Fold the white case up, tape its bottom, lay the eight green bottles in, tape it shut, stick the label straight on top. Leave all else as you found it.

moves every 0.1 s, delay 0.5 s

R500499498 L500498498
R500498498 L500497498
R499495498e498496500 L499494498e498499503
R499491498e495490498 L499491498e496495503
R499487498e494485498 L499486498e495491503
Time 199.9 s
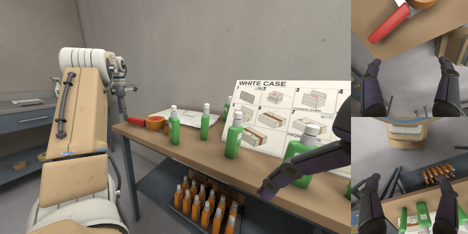C518 R540535262500600500446500584126t500426646i500574647e556496209 L433545392500600500554500416126t500575646i500426647e447494326 E557518

R499484498e495483499 L500483498e495488503
R499480498e495480499 L500480499e495485503
R500476498e496478499 L500476499e494483503
R500474498501500500500e497479500 L499473498e494483503
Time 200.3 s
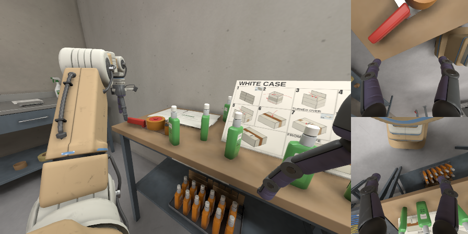C518 R541535262500600500446500584126t500426646i500574647e555495208 L433544392500600500554500416126t500575646i500426647e446495326 E557518

R500470498e498480501 L499470498e493483504
R500472498e498481502 L500472498501500499500e494483504
R500476498e498482502 L500476498e496483503
R500478498e497482502 L500477498e497483503
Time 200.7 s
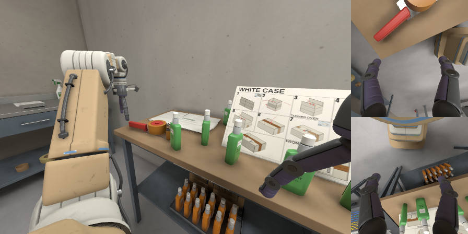C518 R542535263500600500446500584126t500426646i500574647e555495208 L435545394500600500554500416126t500575646i500426647e446496328 E557518

R500480498e497482502 L500479498e497484504
R499479498e498483503 L500478498e497485504
R499479498e498483503 L500478498500500500500e497485504
R500480498e498482502 L500479498e498484504
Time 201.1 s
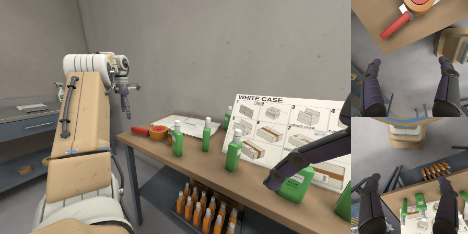C518 R544534264500600500446500584126t500426646i500574647e556495208 L436543395501600500554500416126t500575646i500426647e446497329 E557518

R500480498e497481502 L500479498e498483504
R500477498e497480501 L500477498e498484504
R500478498e496481501 L499478498e498485504
R499480498e497481501 L499480498e498484504
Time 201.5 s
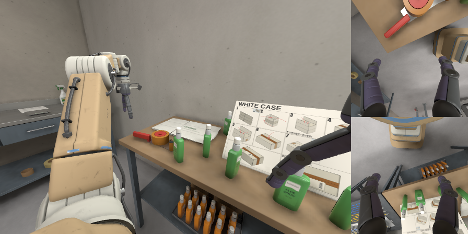C518 R546534265500600500446500584126t500426646i500574647e557495209 L438543395501600500554500416126t500575646i500426647e446498331 E557518

R499481498e497481502 L500481498e498484504
R500478498e497480501 L500477498e498484504
R500477498e497480501 L500476498e498484504
R500478498e497480501 L500478498e498484504
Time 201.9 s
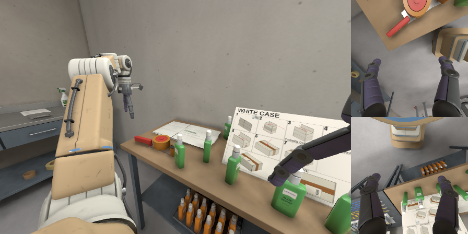C518 R547534266500600500446500584126t500426646i500574647e557495209 L439543396501600500554500416126t500575646i500426647e446499332 E557518

R500480498e497481502 L500480498e498484504
R500479498e497480501 L500478498e498484504
R500479498e497480501 L500478498e498484504
R499478498e497480501 L500477498e499484504
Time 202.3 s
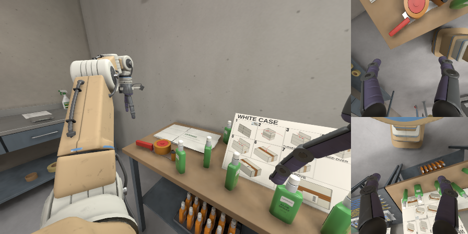C518 R548534267500600500446500584126t500426646i500574647e557495209 L440543397501600500554500416126t500575646i500426647e446500333 E557518

R499479498e497480502 L500478498e499484504
R500479498e497480501 L500478497e499484504
R500480498e498481501 L500479497e498485504
R500478498500500500500e498480501 L500478498e499485504
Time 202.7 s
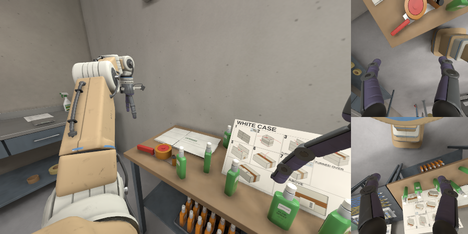C518 R549534267500600500446500584126t500426646i500574647e557495209 L441544398501600500554500416126t500575646i500426647e446501334 E557518

R500479497e498480502 L499479498e499484504
R500479497e498480502 L500479498e499484504
R500478498e498480502 L500478497e499484505
R500479498e498481502 L500478497e499485505
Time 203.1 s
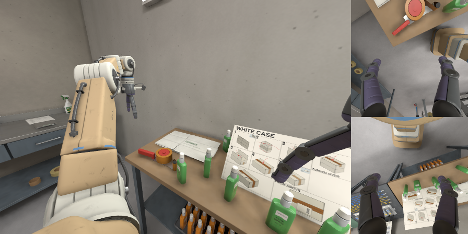C518 R550534268500600500446500584126t500426646i500574647e557494209 L442543398501600500554500416126t500575646i500426647e446502335 E557518

R499479498e498481502 L500478497e499486505
R499480498e498482502 L500479498e499487505
R499482498e499482503 L500482498e499487505
R500485498e499481503 L500485498500500501500e499485504
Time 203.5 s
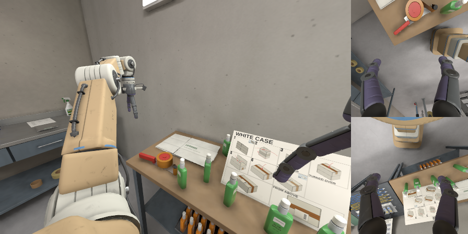C518 R551534268500600500446500584126t500426646i500574647e557494209 L443544399501600500554500416126t500575646i500426647e446503336 E557518

R500490497e499486503 L499489497e499490504
R500493497e499494503 L500492497500500500500e498498504
Re500500503 L500496497
hold
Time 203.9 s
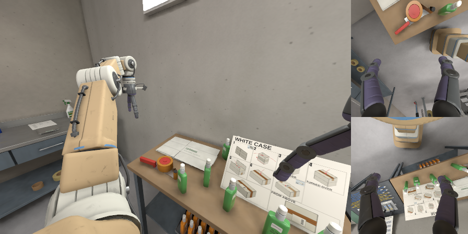C518 R551535269500600500446500584126t500426646i500574647e557494209 L443544399501600500554500416126t500575646i500426647e446504337 E557518

hold
hold
B501503501
B504509505
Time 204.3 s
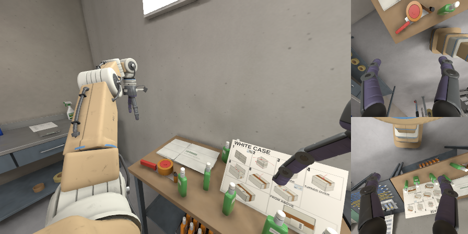C518 R551536269500600500446500584126t500426646i500574647e557494209 L444546399500600500554500416126t500575646i500426647e445505338 E557518

B509516510
B513525514
B516533518
B519540522
B522546526
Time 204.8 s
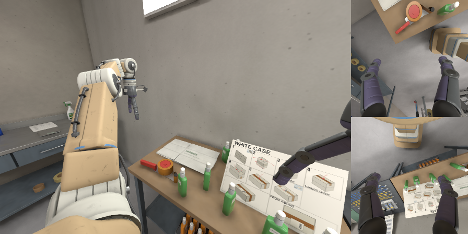C518 R551536269500600500446500584126t500426646i500574647e556494211 L444545399500600500554500416126t500575646i500426647e445506339 E557518

B526552530
B528557532
B529560534
B531565536
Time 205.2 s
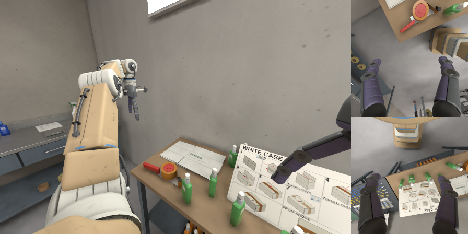C518 R551537269500600500446500584126t500426646i500574647e556494213 L443546400500600500554500416126t500575646i500426647e444506341 E557518

B531567537
R499499498 B531567537
B531563535
B531563535
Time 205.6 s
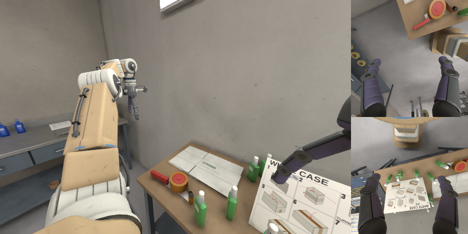C518 R551536269500600500446500584126t500426646i500574647e556494214 L443546400500600500554500416126t500575646i500426647e443506341 E557518

B529560534
B526556531
B524551529
B522545525
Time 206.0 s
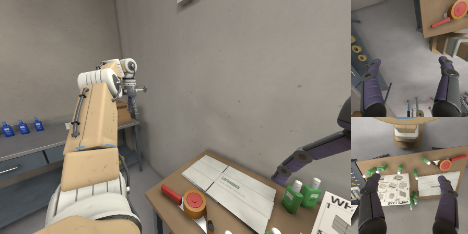C518 R551536269500600500446500584126t500426646i500574647e556494213 L443546399500600500554500416126t500575646i500426647e443505340 E557518

B519539521
B515531517
B512524514
B508516509
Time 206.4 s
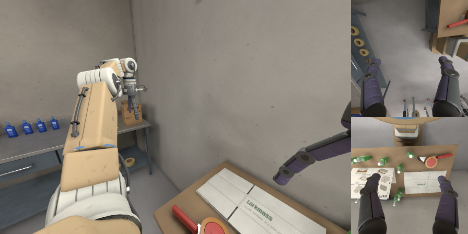C518 R551536268500600500446500584126t500426646i500574647e556493211 L443546399500600500554500416126t500575646i500426647e443505339 E557518

hold
hold
hold
hold
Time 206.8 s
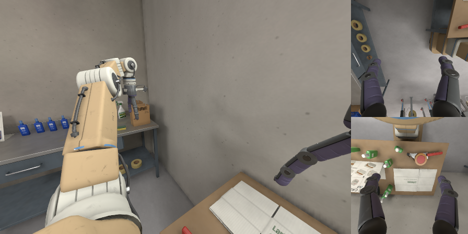C518 R552536268500600500446500584126t500426646i500574647e557493208 L444546398500600500554500416126t500575646i500426647e445505337 E557518

hold
hold
hold
hold
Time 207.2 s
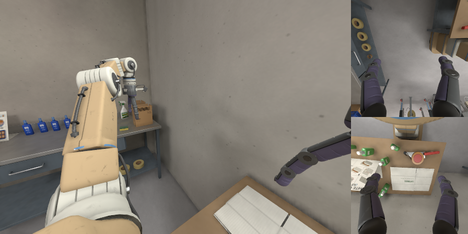C518 R552536268500600500446500584126t500426646i500574647e557493208 L444545398500600500554500416126t500575646i500426647e445505337 E557518

hold
hold
hold
E495503
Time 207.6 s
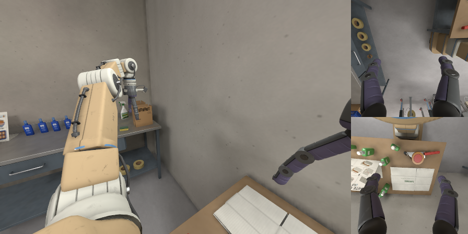C518 R551536269500600500446500584126t500426646i500574647e557494209 L444546399500600500554500416126t500575646i500426647e445505338 E557518

E476514
E444531
E410550
E382566
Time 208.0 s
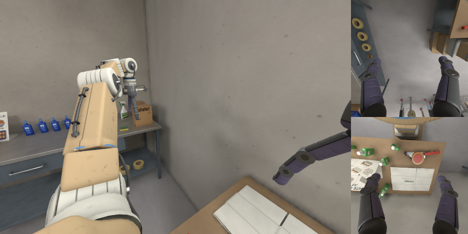C518 R551536269500600500446500584126t500426646i500574647e557494209 L444546399500600500554500416126t500575646i500426647e445505338 E557518

E366575
E365576
E379568
E407552
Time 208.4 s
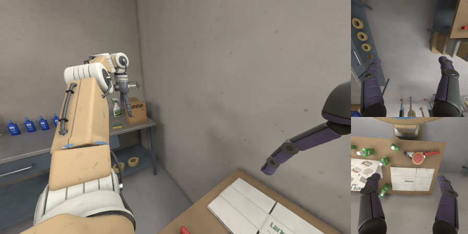C522 R545535275500600500436500576126t500426646i500574647e558492216 L422544390500600500564500424126t500575646i500426647e431504330 E550522

E444532
hold
hold
hold
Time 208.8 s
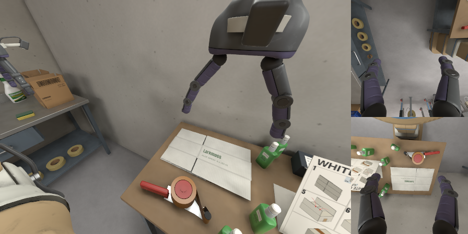C540 R513527293500600500405500532126t500426646i500574647e555485249 L347536327500600500595500468126t500575646i500426647e387496280 E519540

hold
hold
hold
hold
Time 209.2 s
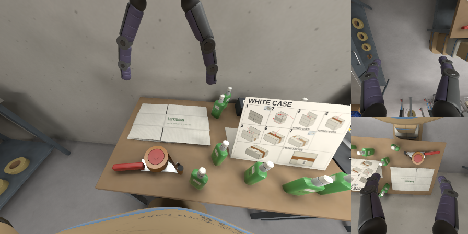C548 R496524295500600500400500507126t500426646i500574647e547481263 L327533287500600500600500493126t500575646i500426647e377493252 E504548

L502500498501499499500
L502503499503497497500
L503507500507494494500
L504512501510492491500
L504515503512489488500
L506518507514487484500e488513483
L509521512516485481500
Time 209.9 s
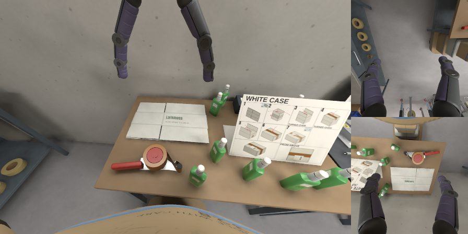C548 R496524295500600500400500507126t500426646i500574647e547481264 L327534286501600501600499494126t500575646i500426647e376493251 E504548

L513522517517483477500
L517520523517483474500
L522519530517484470500
L527516536515485468500
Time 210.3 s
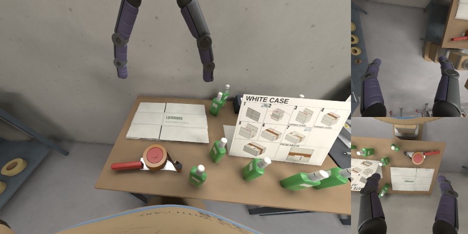C548 R496524295500600500400500507126t500426646i500574647e547481264 L328539289515598516599484507126t500575646i500426647e372497244 E504548

L532517541512485464500e485537489
L534525542505484462500
L538541544496484461500
L547557547487485460500
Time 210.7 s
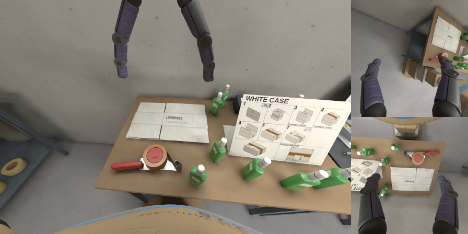C548 R496524295500600500400500507126t500426646i500574647e547481264 L334548298539580545583448521126t500575646i500426647e366507236 E504548

L560562548480489464500
Re497502501 L578561548475493468500e499542529
L592554542472498475500
L603543533471504483500
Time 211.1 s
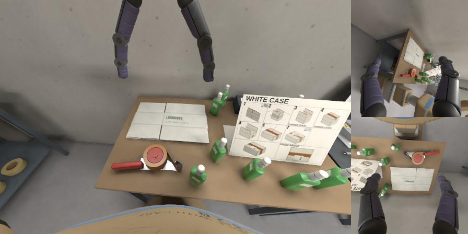C548 R496524295500600500400500507126t500426646i500574647e547481264 L348558317561546565538412527126t500575646i500426647e361523233 E504548

L604537520470507491500e511516544
L597528508472509500500e514503546
L589521498475510507500e515494547
L574518488479510513500e516489543
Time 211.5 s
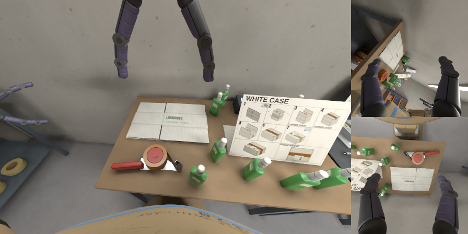C548 R496524295500600500400500507126t500426646i500574647e548481264 L375582337572531562488418555126t500575646i500426647e360540245 E504548

L557515483482509517500e519485537
L539512481486508520500e518480534
L525509481490507522500e518476529
L512506483493506522500e519477524
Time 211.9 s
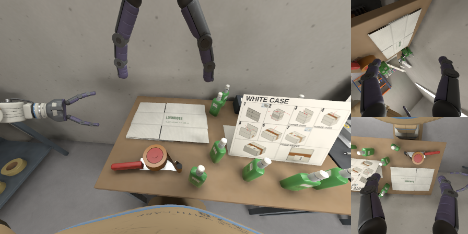C548 R496524295500600500400500507126t500426646i500574647e547481263 L417597345581544538488448585126t500575646i500426647e365543263 E504548

L504504486495504521500e517478520
L499502489498503518500e514481514
L496500492499502515500e512484511
L496499495499502511500e508488508
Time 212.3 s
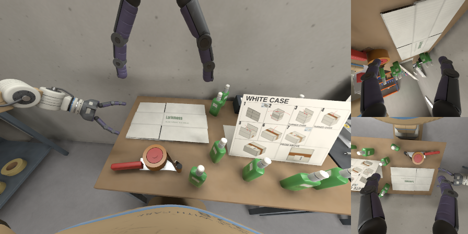C548 R496524295500600500400500507126t500426646i500574647e547481263 L437605338570570516509470595126t500575646i500426647e371536276 E504548

L498499497500501506500e507493506
L499499498
L501498498500500501500
L501498498
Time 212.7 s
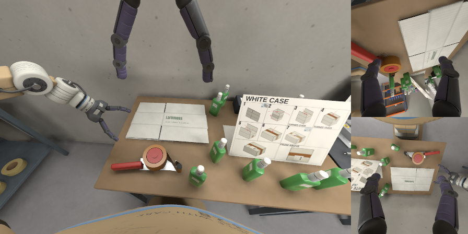C548 R496524295500600500400500507126t500426646i500574647e546481263 L438608332549587508521479596126t500575646i500426647e377527281 E504548

hold
hold
hold
hold
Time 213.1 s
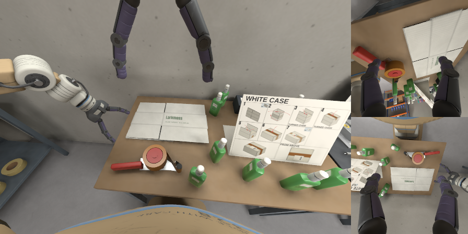C548 R496524295500600500400500507126t500426646i500574647e546481263 L436608332542590507523481595126t500575646i500426647e378526282 E504548

L502497498
hold
L502497498
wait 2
R504503501498508502500t500508500i500492500e503505508 L500499500t500492500i500508500
